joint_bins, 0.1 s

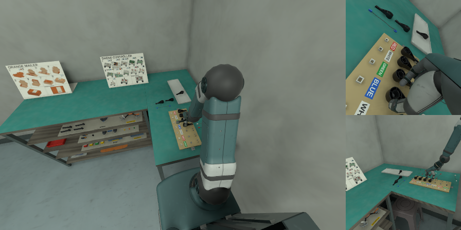R joints 11 25 134 -15 1, 505 -67 47, -2 2 -100, 98 -20 -2, 20, tips 15 23 125, 15 71 126, 7 43 74. Torso joints 618. Base. Head -14 49. Camera 16 153 747, 64 -16 -75, -25 -97 0

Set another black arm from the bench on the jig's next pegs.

126 126 121 137 128 53 128 128 128 128 128 128 128 128 128 128 128 128 128 128 128
